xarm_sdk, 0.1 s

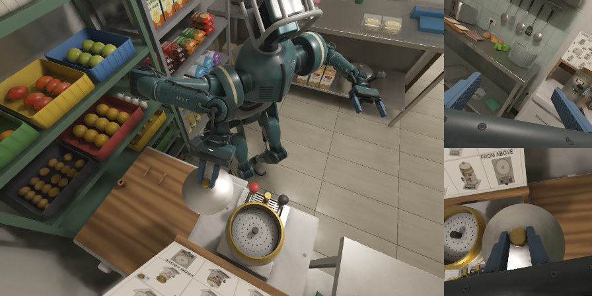R 393 -464 339, 39 -51 -77, -77 -64 3, 27. L 403 287 207, 86 -51 -7, -48 -84 25, 110. Base. Camera 622 -504 863, -49 21 -84, 48 88 -6
right.set_servo_cartesian([393.2, -463.9, 339.1, 177.5, -39.6, -48.6])
right.set_gripper_position(208)
left.set_servo_cartesian([403.4, 286.6, 207.2, 105.4, -74.8, 44.6])
left.set_gripper_position(850)
base.move(0.0, 0.0, 0.0)

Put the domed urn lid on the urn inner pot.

right.set_servo_cartesian([441.0, -437.3, 354.0, 177.7, -40.0, -40.2])
right.set_gripper_position(3)
left.set_servo_cartesian([403.4, 286.4, 207.4, 105.4, -74.8, 44.5])
